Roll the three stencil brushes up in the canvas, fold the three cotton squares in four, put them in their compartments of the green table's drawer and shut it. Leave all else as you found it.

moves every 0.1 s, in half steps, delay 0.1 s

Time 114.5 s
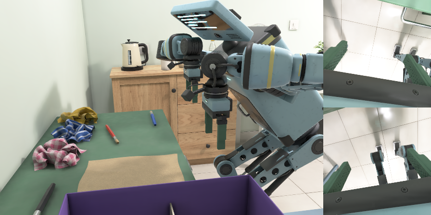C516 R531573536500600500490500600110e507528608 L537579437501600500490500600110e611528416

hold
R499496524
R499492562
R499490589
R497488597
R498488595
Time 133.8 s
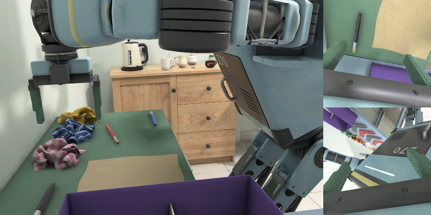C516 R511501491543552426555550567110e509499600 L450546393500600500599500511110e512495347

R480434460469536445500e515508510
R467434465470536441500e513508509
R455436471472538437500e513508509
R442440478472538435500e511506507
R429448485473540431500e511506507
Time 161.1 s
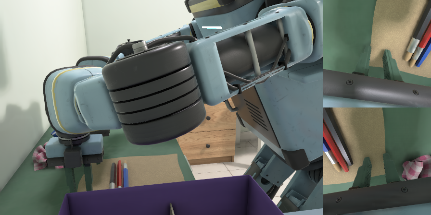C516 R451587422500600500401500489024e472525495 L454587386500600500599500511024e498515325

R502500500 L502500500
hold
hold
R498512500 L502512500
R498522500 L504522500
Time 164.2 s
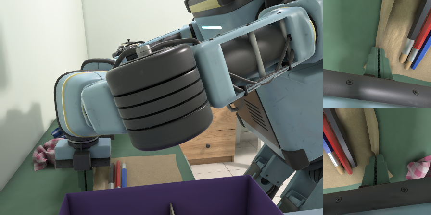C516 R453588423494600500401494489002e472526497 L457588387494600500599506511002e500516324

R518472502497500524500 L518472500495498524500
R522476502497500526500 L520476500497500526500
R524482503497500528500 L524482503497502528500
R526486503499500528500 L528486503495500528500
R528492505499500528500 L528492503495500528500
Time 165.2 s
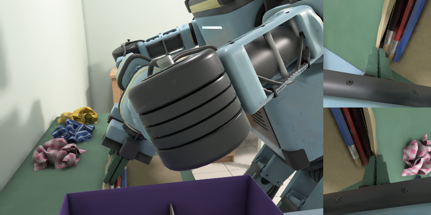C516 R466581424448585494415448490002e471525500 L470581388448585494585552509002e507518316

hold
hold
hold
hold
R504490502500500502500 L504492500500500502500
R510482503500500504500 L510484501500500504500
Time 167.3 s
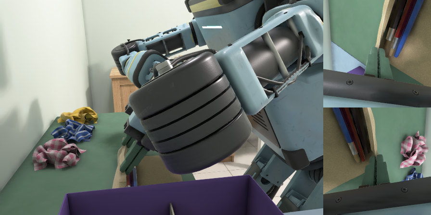C516 R475575425440580493421439491002e471524496 L479575389440580494579560509002e507519316

R530526503499500512500 L508506501
R518516502
R506506501500500502500
hold
hold
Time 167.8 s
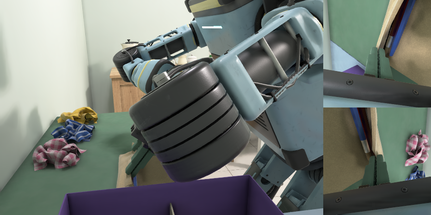C516 R480579426435575492425434492002e473529492 L481577390439579493578562508002e507521318

hold
hold
R500502502503500492500 L514514501501498488500
R500504502504500482500 L524528503504498480500
R498504502502500478500 L524534503
R500506500502500480500 L516532502500500498500
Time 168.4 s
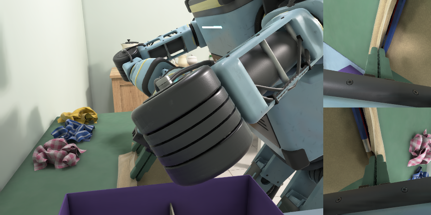C516 R480580426441581494420441491002e473528494 L484581390446584494583555510002e508522317

R506516501 L510528501500500504500e501516508
R510526501500500500500 L506524501499500508500
R510528501499500506500 L504520500499500508500
R506522501499500510500 L502516500499500506500
R504518500499500508500 L500510500
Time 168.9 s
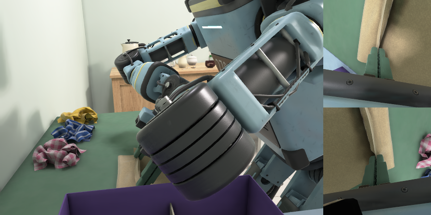C516 R482585426444583494418444490002e474531495 L486587390442581494581558510002e509527319

R502516502499500506500
R500510502 L500500500
hold
hold
hold
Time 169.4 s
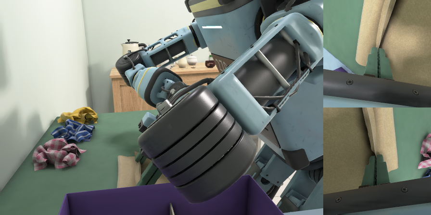C516 R482588426441581494420441491002e475533494 L486588390441581494580559510002e509528319

R498500500500500500510 L500500500498500500510
R496498500500500500508 L496498500500500500508
R494496499500500500514 L494496499500500500516
R492494499 L492494497
R494494499500500498500 L494492499500500498500
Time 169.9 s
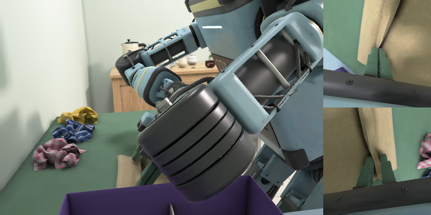C516 R481587426441581494420441491018e475533494 L486588390442581493580559509002e509528319

R510488501501500488500 L508488501501500488500
R522482502503500476517e495488508 L522482502502500478521
R516466502503500468500 L514466502503500470500
R502454498503500468500 L500456500503500468500
R496468498502500478500 L496468502504500478500
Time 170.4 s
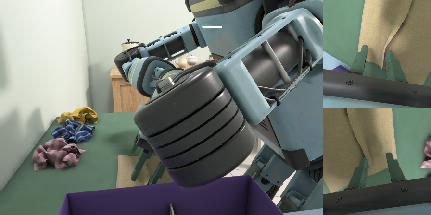C516 R483580426459591496409459489035e473528498 L488580390459591495590541510035e508520316

hold
R502500500 L500500498500500498500
hold
R500500500 L500500500
R498500498498500498507 L498500502500500498507
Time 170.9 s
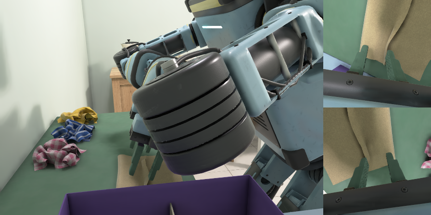C516 R483578426463593496408463489035e472528498 L487579390463593496592538511035e508518316

R491504493495500489500 L492504503505500490500
R485508490494498479509 L483508506512502481511e507484487
R481510488493498473500 L479510506515502477500
R481508486491498473507 L479508508515502475507
R481508486491498475500 L479508508515502475500
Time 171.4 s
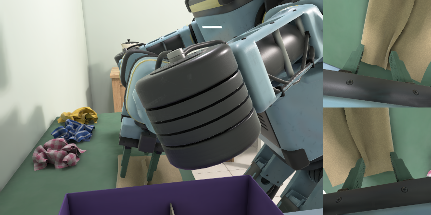C516 R480580424478597491403477489055e473528502 L484581392476597504596523512056e509516314

R483508486491498475508 L479506508515504477507
R484508484491498473500 L481506508515504477500
R483506486491500475500 L481506506515502477500
R489502493494500485500 L487504505
R496500498 L496502502502500496500
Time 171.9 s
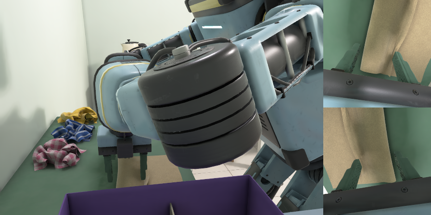C516 R475582420501599483401499489064e474531505 L478582393497598517599501512063e509516313

hold
R502500500500500500500
R500504500 L500504500
R500522500 L500520500
R500536500e504510498 L500536500
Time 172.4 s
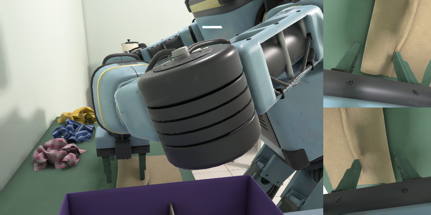C516 R475583420502599483401500489064e474531506 L478583394497598517599501512063e509516314

R500536500 L500536500
R498526500500500500495 L500526500500500500495
R502514500 L500514500
R502504500500500500495 L502504500500500500495
R500500500500500500495 L500500500
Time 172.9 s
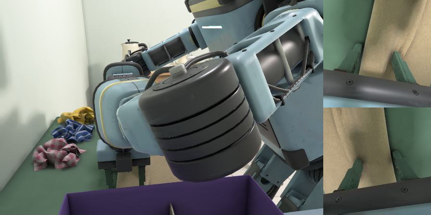C516 R476590420502599483401500489059e475534506 L478590394498598517599500512055e509520315

R496500500 L498500500500500500495
R494500499500500500495 L494500499
R492500499 L492500499500500500495
R492500499500500500495 L492500499
R494500499 L494500499500500500495
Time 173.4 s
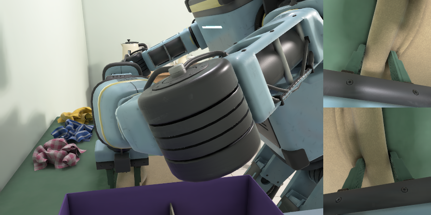C516 R474590420502599483401500489044e475534505 L477590394498598517599500512045e509520315

R496500500500500500495
L498500500500500500495
R500500500500500500495
L500500500500500500495
R500500500500500500495
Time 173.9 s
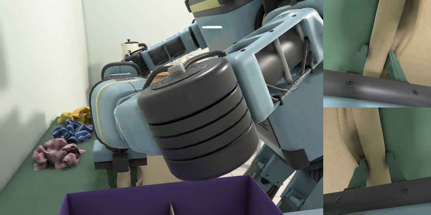C516 R474590420502599483401500489035e475534505 L477590393498598517599500512030e509520315

L500500500500500500497
hold
hold
R500500500500500500495 L500500500500500500495
L498500500
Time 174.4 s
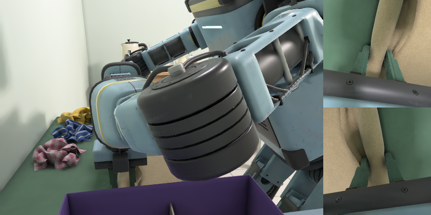C516 R473590420502599483401500489028e475534505 L477590394498598517599500511027e509520315

R500502500
hold
R500502500500498500497
hold
hold
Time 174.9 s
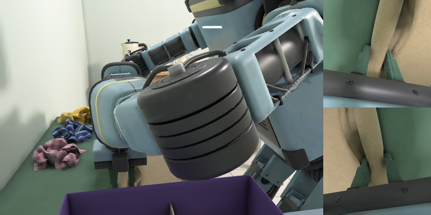C516 R473590420502599483401500489028e475534505 L477590393498598517599500511027e509520315

hold
hold
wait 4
R500500500
R496500504 L492500503
R487498509 L485498508
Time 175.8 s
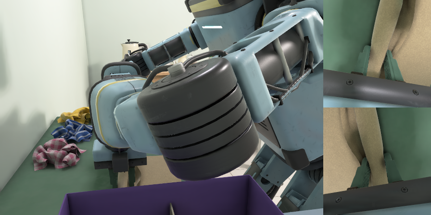C516 R473590420502599483401500489028e475534505 L477590394498598517599500511027e509520315

R480498518 L478498518e480494518
R477498526 L475500527
R476500532 L474500533
R474500531 L474500533
R474500531 L472500531
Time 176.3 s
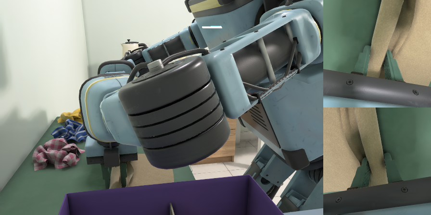C516 R467589426502599483401500489028e475532510 L471590400498599517599500511026e504519320

R474500531 L472500531
R474500533 L474500533
R474500533 L474500533
R474500531 L472500533
R477500530 L475500529
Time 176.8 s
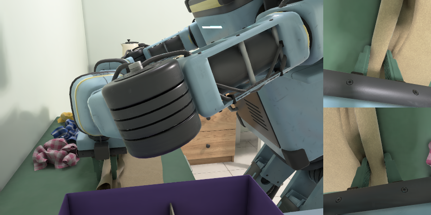C516 R460589435502599483401500489028e476531518 L463590409498599517599500511026e497521329

R486500517 L484498518
R495500506
hold
hold
L500502500
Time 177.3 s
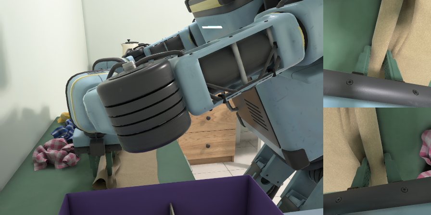C516 R458589438502599483401500489027e477530521 L461589412498598517599500511025e495521334

hold
hold
R500500500500500500495 L500502500500500500495
R500498500 L500500500
R500494500500500502500 L498496500500500502500
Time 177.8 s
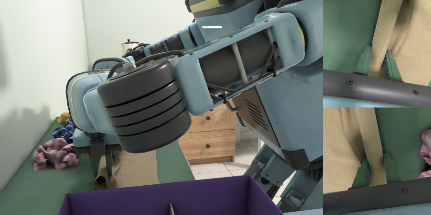C516 R458589438502599483401500489024e477530521 L461589412498598517599500511022e495521334

R498484500498498516500 L496486500498498516500
R496472500497498528500e498482518 L496472500497498530500
R498472500497500532500 L500470500497500532500e504480484
R500482500497500524500 L500480500497500524500
R500494500499500512500 L500494500499500512500
